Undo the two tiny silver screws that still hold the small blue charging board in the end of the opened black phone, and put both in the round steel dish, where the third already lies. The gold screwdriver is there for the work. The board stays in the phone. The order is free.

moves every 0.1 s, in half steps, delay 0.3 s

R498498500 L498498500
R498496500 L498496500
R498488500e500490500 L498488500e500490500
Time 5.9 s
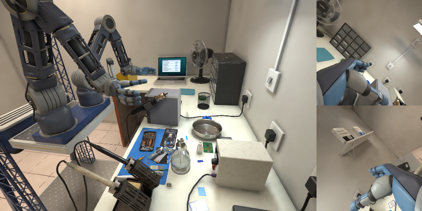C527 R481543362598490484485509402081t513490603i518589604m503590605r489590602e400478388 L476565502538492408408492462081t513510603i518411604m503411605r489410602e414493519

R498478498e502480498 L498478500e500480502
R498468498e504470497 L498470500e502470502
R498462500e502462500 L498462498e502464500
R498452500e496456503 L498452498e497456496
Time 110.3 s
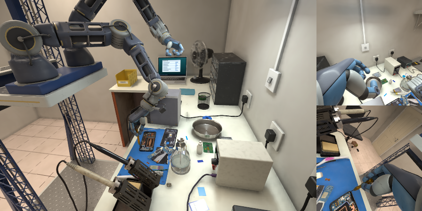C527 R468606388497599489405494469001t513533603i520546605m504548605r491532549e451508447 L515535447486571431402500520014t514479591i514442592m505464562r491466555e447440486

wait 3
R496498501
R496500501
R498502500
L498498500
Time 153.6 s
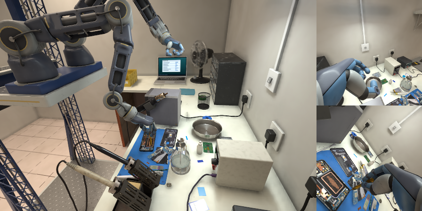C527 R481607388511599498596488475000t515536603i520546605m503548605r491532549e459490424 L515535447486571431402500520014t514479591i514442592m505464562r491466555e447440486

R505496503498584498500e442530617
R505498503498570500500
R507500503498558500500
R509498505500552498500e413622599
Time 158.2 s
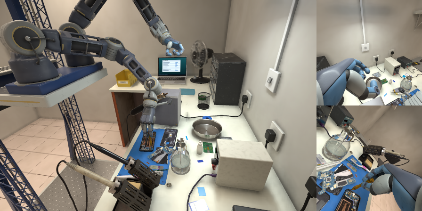C527 R482608388498599488472488405000t515535603i520546605m503548605r491532549e434524466 L515535447486571431402500520014t514479591i514442592m505464562r491466555e447440486

R498502500500490500500
R498502500500480500500
R496502501500470500500
R496502501502460500500
R496502501502450500500
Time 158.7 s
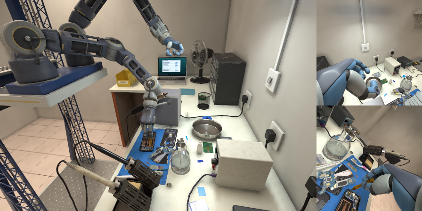C527 R482608388498599488475488404000t515536603i520546605m503548605r491532549e433524466 L515535447486571431402500520014t514479591i514442592m505464562r491466555e447440486

R496502501500444500500
R494504501500442500500e530432482
R494504499500444500500
R491502495498442500500
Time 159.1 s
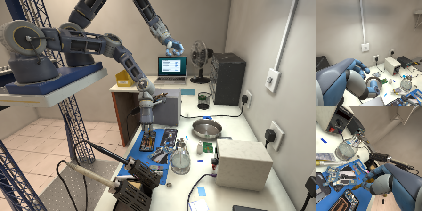C527 R482608388502599489509489401000t515536603i520546605m503548605r491532549e433516469 L515535447486571431402500520014t514479591i514442592m505464562r491466555e447440486

R496502499498434500500
R500500502502426500500
R498500502502416500500
R496502503502406500500e537506418
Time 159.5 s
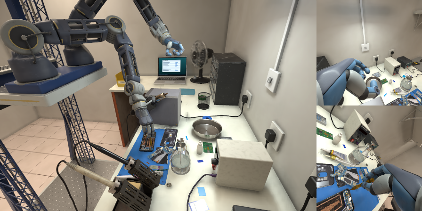C527 R481608387506599489549487414000t515536603i520546605m503548605r491532549e448494450 L515536447486571431402500520014t514479591i514442592m505464562r491466555e447440486

R494502503502400500500
R494502499504400501500
R493502497502400502500e523534434
R495502497502400500500
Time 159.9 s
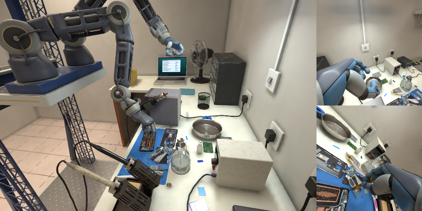C527 R481608388511599493587487453000t515536603i520546605m503548605r491532549e455492436 L515535447486571431402500520014t514479591i514442592m505464562r491466555e447440486

R495502497502400500500e512548458
R495502495502400500500
R497502496500400500500
R499502496500402500500e503548477
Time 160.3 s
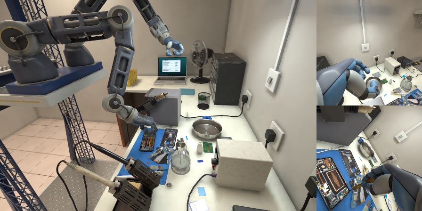C527 R481608388512599504594488533000t515536603i520546605m503548605r491532549e461501421 L515535447486571431402500520014t514479591i514442592m505464562r491466555e447440486

R497502496500400502500
R498502498500400502500e498550488
R500502498500400500500
R500502498500400500500
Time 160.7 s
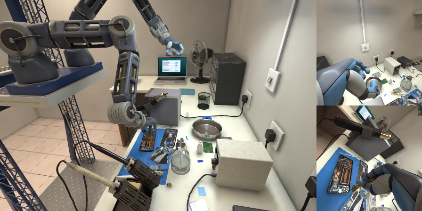C527 R481608388507599510555488582000t515536603i520546605m503548605r491532549e462507416 L515535447486571431402500520014t514479591i514442592m505464562r491466555e447440486

R500502498500400500500e495530497
R502502500500400500500
R502502500500400500500e494518511
R500502502500402500500
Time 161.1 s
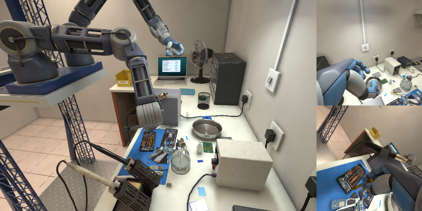C527 R481608387497599512476488596000t515536603i520546605m503548605r491532549e461518415 L515535447486571431402500520014t514479591i514442592m505464562r491466555e447440486

R502502502500412498500
R500502502498424498500
R500502502498442500500
R498502500500458500500
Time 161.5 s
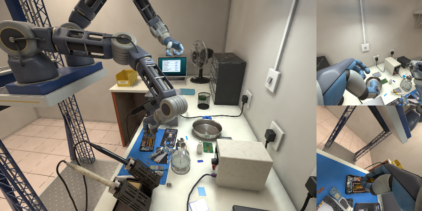C527 R482608387490599508423488563000t515536603i520546605m503548605r491532549e460521417 L515535447486571431402500520014t514479591i514442592m505464562r491466555e447440486

R498502500500476500500
hold
hold
hold
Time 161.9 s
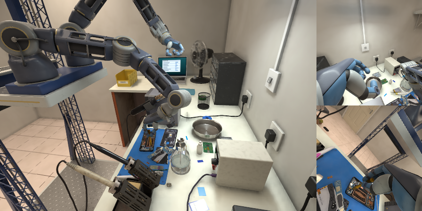C527 R482608387488599503404488523000t515536603i520546605m503548605r491532549e458523425 L515535447486571431402500520014t514479591i514442592m505464562r491466555e447440486

R498498498
R498494498
R498492500
R498492500500502498500
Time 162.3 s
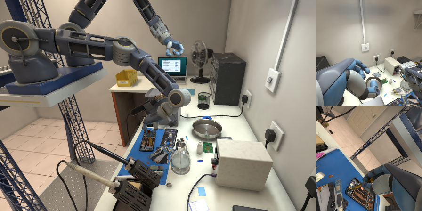C527 R482608388488599502403488520000t515536603i520546605m503548605r491532549e458523426 L515535447486571431402500520014t514479591i514442592m505464562r491466555e447440486

R498494498500516500500
R498496498500536500500
R498498498500560500500
R496498499500580500500
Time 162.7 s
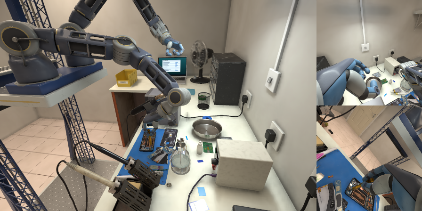C527 R482606387488599502404488525000t515536603i520546605m503548605r491532549e458522425 L515535447486571431402500520014t514479591i514442592m505464562r491466555e447440486

R495498497500594500500
R495498497500602500500
R496498499500606500500
R496498499500608500500e505458481
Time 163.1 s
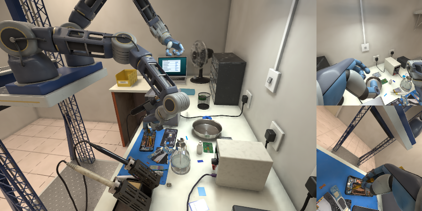C527 R482606387491599508432488572000t515536603i520546605m503548605r491532549e461518416 L515535447486571431402500520014t514479591i514442592m505464562r491466555e447440486

R494498499500608500500
R494500501500606500500e503458493
R496500503500606498500
R496498503500606498500e499456506
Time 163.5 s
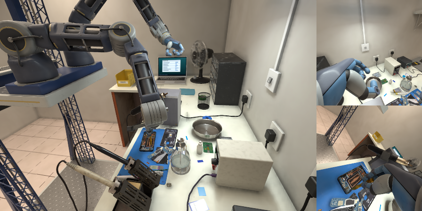C527 R481607387498599511496489599000t515536603i520546605m503548605r491532549e462511412 L515535447486571431402500520014t514479591i514442592m505464562r491466555e447440486

R494496501500608500500e497458519
R494498503500608500500
R498498502500606500500e492462531
R500498502500606500500
